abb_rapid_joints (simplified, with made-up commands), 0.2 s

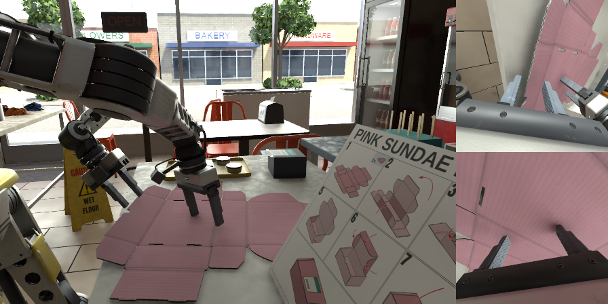R joints 75 9 -109 77 67 -66 48, 471 -8 21, 19 -3 -98, -48 87 -12, 89. L joints 70 34 -133 135 0 -80 22, 292 106 40, 58 -16 -79, 76 -22 61, 42. Torso joints 449. Base. Camera 385 -688 357, 20 95 -25, 98 -21 -2
T_ROB_R: MoveAbsJ [75.3,8.6,-108.5,76.9,67.4,-65.7,48.4], v10, fine, tool0;
T_ROB_R: g_MoveTo 88.6;
T_ROB_L: MoveAbsJ [70.3,34.3,-133.2,134.8,-0.4,-80.4,22.3], v10, fine, tool0;
T_ROB_L: g_MoveTo 41.7;
Set_torso [449.0];
Set_base [0.0,0.0,0.0];

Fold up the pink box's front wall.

T_ROB_R: MoveAbsJ [74.5,7.0,-109.8,75.5,66.1,-66.0,49.3], v40, fine, tool0;
T_ROB_R: g_MoveTo 90.0;
T_ROB_L: MoveAbsJ [66.4,36.6,-131.2,132.7,-5.5,-79.4,20.5], v80, fine, tool0;
T_ROB_L: g_MoveTo 38.6;
Set_torso [447.2];
Set_base [-0.1,0.0,0.0];
